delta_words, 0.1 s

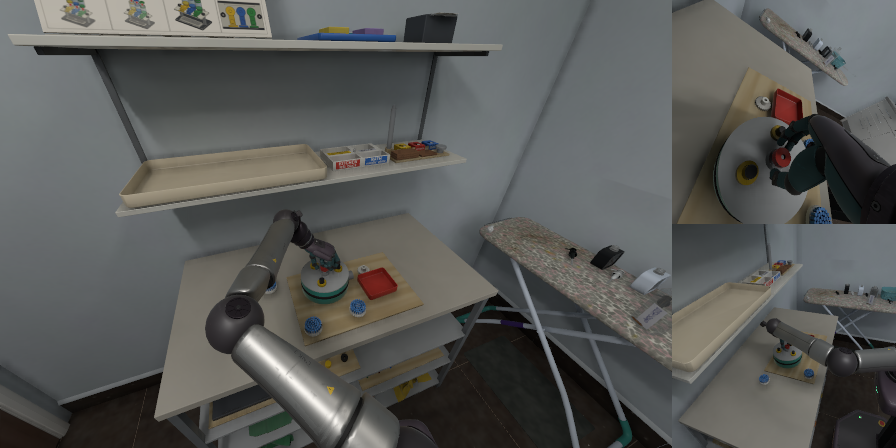R -42 623 634, -2 100 1, 100 2 6, 35, tips 15 22 124, 24 72 125, 6 71 125, -10 41 66, -21 39 60. Base. Camera 741, 0 57 82, 100 0 0

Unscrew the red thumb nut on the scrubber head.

R right 1 near 2 tipnear 1 cw 15 tipright 1 close 18t500507500i500494500m500494500r500500500l499500500 B500500500
